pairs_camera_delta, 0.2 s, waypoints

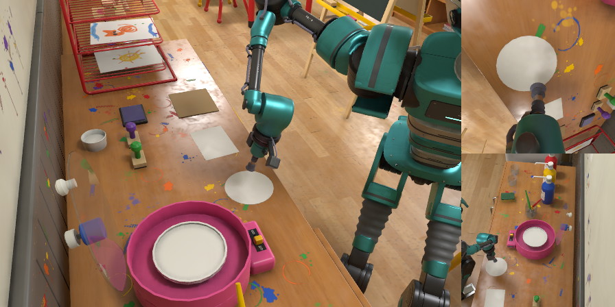R 50 38 1014, -30 74 61, -88 3 -47, 40. Camera 730, 0 -78 -63

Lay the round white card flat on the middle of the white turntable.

position x=+0 y=+0 z=+0 rotation rx=-0.4 ry=+0.1 rz=+0.1
